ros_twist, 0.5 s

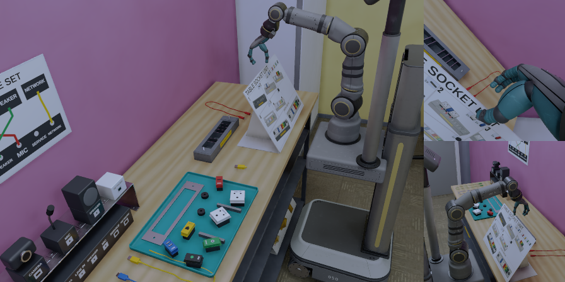R 427 17 308, -17 0 -99, 99 0 -17, 46, tips 13 10 105, 18 69 106, 3 69 105. Base. Camera -65 1405 900, 40 -73 -56, -90 -43 -10

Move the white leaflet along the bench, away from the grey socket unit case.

twist: {linear: {x: -0.006, y: 0.007, z: -0.047}, angular: {x: 0.00, y: 0.00, z: 0.00}}
gripper: {position: 0.034}
thumb: {thumb_x: 0.000, thumb_y: 0.012, thumb_z: 0.000}
index: {index_x: 0.000, index_y: -0.008, index_z: 0.000}
middle: {middle_x: 0.000, middle_y: -0.004, middle_z: 0.001}
cmd_vel: {linear: {x: 0.000, y: 0.001}, angular: {z: 0.000}}
